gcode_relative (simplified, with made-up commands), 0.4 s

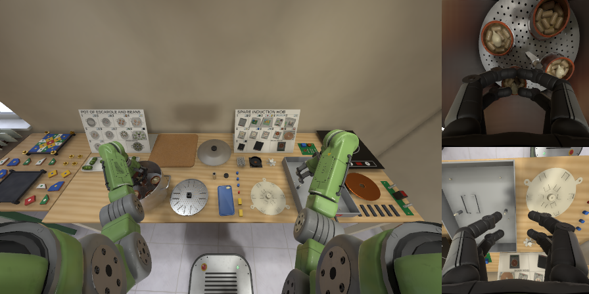R 455 -411 203, 0 0 -100, 0 100 0, 43, tips 18 -30 146, 18 30 146, -18 30 146, -18 -30 146. L 512 451 81, 0 -9 -100, -93 36 -3, 0, tips 18 8 130, 18 -5 130, -18 -13 131, -18 12 131. Base. Head 0 49. Camera 111 0 830, 65 0 -76, 0 -100 0

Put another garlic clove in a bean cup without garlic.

T1 G91 G1 X0.0 Y0.0 Z0.0 A0.0 B0.0 C0.0 S43.6
T2 G91 G1 X0.5 Y-0.7 Z-2.2
